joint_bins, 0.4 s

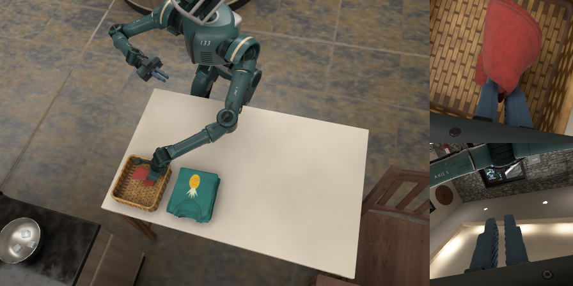R joints 64 47 -60 126 -49 22 141, 358 33 303, 0 100 7, -99 0 11, 10. L joints 82 29 -83 51 -86 66 -44, 676 199 51, 29 -32 -90, -88 -47 -12, 9. Torso joints 309. Base. Camera 827 858 1407, -30 -36 -88, -66 75 -8

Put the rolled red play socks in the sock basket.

128 128 128 128 128 128 128 23 123 137 124 153 122 120 144 16 128 128 128 128
